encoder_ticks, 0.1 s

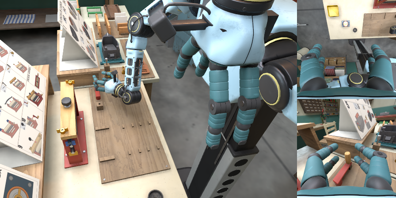R joints 42 35 -118 72 -8 -103 -111, 408 -417 908, 58 -81 -11, -81 -58 -8, 38, tips 19 -27 131, 19 28 131, -19 28 131, -19 -28 131. L joints 169 72 -120 124 -44 116 -34, 272 281 1418, 0 0 -100, 0 -100 0, 112, tips 19 66 131, 19 -66 131, -19 -66 131, -19 66 131. Torso joints 900. Base. Camera 418 487 1636, -21 -69 -69, -97 22 7
2521,2447,701,2869,1958,871,791,38,19,-27,131,19,28,131,-19,28,131,-19,-28,131,3968,2871,687,3455,1543,3362,1662,112,19,66,131,19,-66,131,-19,-66,131,-19,66,131,900,0,0,2048

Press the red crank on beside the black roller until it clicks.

2516,2430,690,2837,1965,875,748,38,19,-27,131,19,27,131,-19,28,131,-19,-28,131,3968,2871,687,3456,1543,3362,1662,112,19,66,131,19,-66,131,-19,-66,131,-19,66,131,900,0,0,2048
